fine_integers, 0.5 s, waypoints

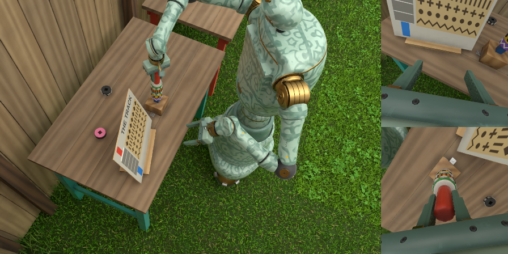R 549 -68 972, 0 0 -100, 94 34 0, 29. L 443 199 884, 75 -24 -62, -31 -95 -1, 80. Base. Camera 668 823 2171, -17 -45 -88, -98 19 9
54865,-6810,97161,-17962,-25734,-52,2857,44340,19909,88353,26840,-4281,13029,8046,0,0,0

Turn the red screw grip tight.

54843,-6806,97110,-18439,-25422,-78,1556,44324,19867,88343,26845,-4287,13026,8046,-32,-2,-6
